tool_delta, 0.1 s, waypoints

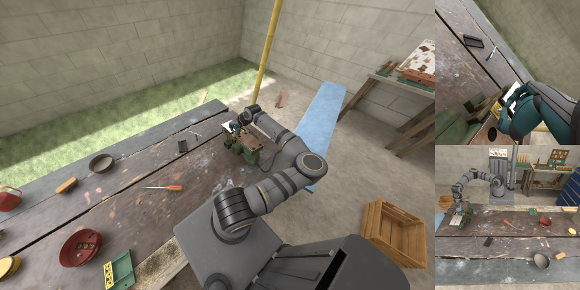R 100 612 577, 11 99 -5, -62 11 78, 2, tips 15 27 90, 16 47 92, 6 37 57. Base. Head -38 52. Camera 1559, 0 78 62, 100 0 0

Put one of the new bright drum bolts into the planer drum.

R500500502500500500499t501503499i500497498m500500500 B500500500 E500500
